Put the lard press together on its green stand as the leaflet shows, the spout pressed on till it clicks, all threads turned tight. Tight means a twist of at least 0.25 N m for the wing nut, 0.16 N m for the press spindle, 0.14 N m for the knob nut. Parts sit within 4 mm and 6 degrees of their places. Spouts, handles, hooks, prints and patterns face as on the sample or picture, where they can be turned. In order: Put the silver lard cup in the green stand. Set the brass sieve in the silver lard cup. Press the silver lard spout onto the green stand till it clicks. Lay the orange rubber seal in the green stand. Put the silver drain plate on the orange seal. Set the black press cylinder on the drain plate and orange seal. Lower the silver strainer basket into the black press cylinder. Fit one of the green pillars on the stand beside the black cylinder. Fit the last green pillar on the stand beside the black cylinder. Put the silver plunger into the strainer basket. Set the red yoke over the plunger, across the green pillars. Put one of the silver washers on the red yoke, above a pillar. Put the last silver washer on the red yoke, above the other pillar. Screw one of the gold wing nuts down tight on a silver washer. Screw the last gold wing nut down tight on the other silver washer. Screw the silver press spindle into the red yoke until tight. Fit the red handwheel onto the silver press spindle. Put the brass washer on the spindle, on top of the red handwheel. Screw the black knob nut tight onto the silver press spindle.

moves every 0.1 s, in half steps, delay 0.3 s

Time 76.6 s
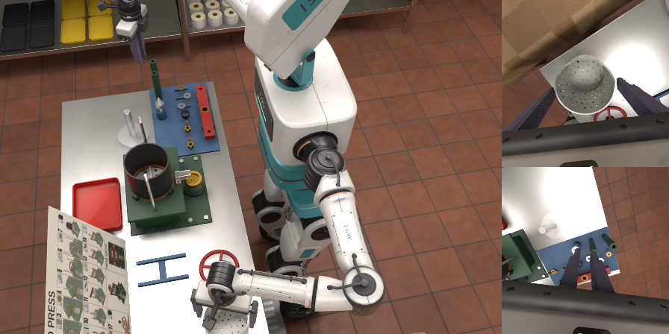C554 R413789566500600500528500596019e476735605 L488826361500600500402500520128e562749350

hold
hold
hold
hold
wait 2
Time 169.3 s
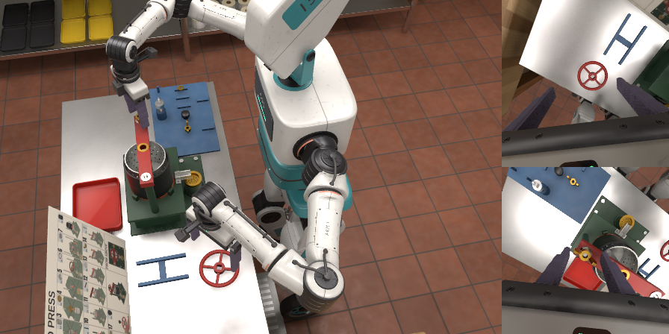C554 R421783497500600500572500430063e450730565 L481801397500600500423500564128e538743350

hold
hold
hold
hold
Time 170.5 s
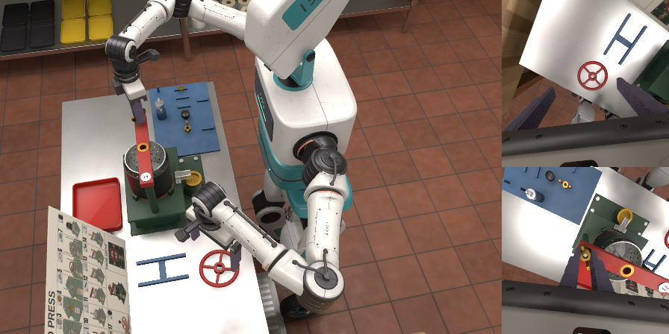C554 R421783497500600500529500404020e450729565 L481801397500600500423500564128e538742350

R501500497500604500500e503488497
R501500497500604500500
R501500497500604500500
R501500497500604500500e503484497
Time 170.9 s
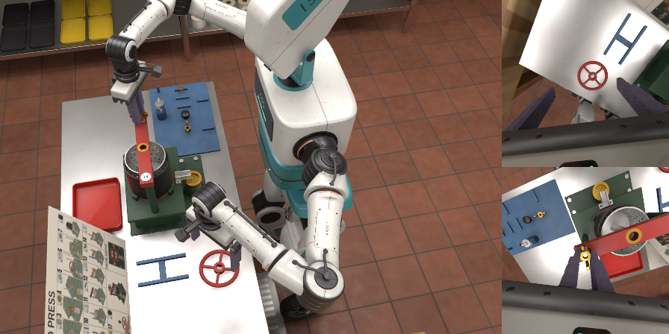C554 R421783497500600500452500412020e451726565 L481801397500600500423500564128e538743350

R501500497500604500500
R500500496500604500500
R498500496500604500500e504486494
R498500496500604500500
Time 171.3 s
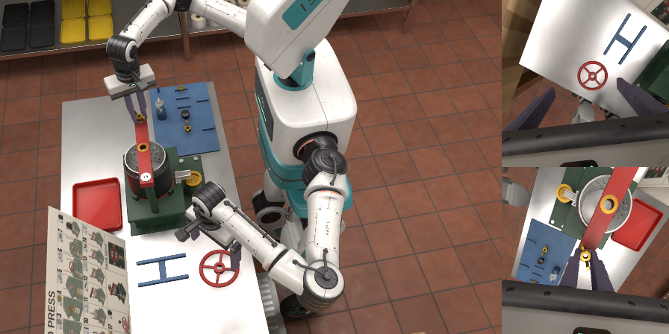C554 R421784497500600500404500472020e452723566 L481801397500600500423500564128e538742350

R498500496500604500500e507482495
R498500496500604500500
R498500496500604500500
R498500496500604500500e507482495
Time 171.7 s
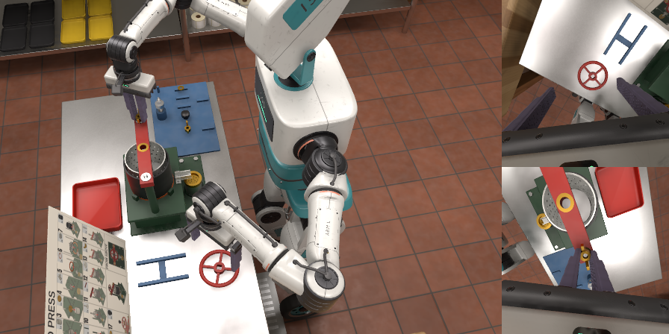C554 R422784497500600500412500548020e453720565 L481801397500600500423500564128e538743350

R497500497500604500500
R497500497500604500500
R497500497500604500500e509480496
R497500497500604500500
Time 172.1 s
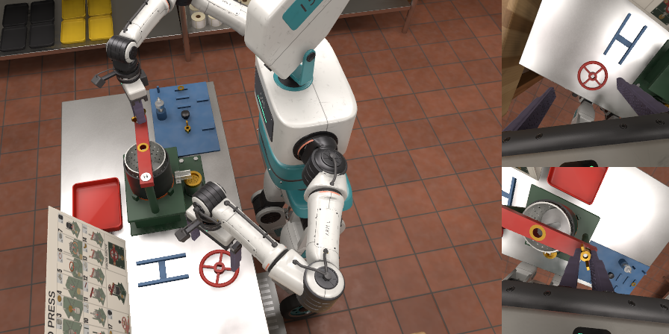C554 R422784497500600500472500596020e455717564 L481801397500600500423500564128e538743350

R497500499501604502500
R497500499501604502500e510478493
R497500499501604502500
R497500499501604502500
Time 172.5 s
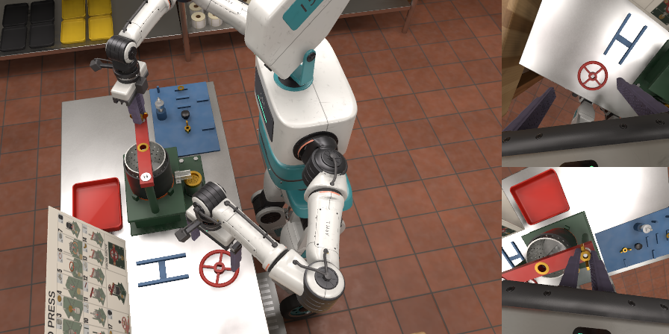C554 R422784497500600500548500588020e456713563 L481801397500600500423500564128e538743350

R497500499500604500500e511476491
R497500499500600500500
R498500501501586502500
R498500501501566502540
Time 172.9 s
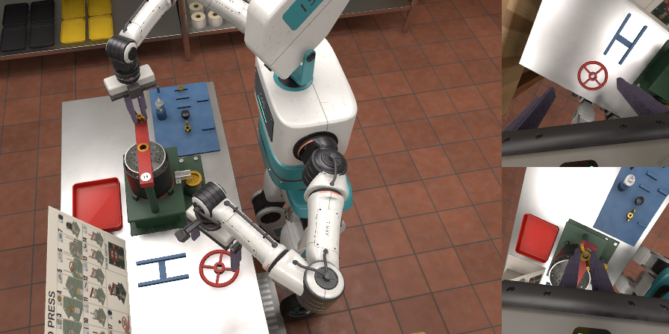C554 R422784497500600500596500528020e458708562 L481801397500600500423500564128e538742350

R498500501500538500540
R500500500500514500540
R500500500501504502540
R500500500500500500540
